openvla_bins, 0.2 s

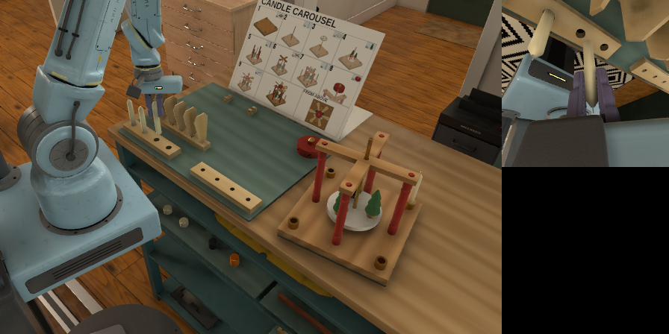R -246 -140 1069, 0 86 51, 100 -2 4, 12. Base. Camera 710, 1 -76 -65

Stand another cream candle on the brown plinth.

152 132 112 128 129 129 1 128 128 128
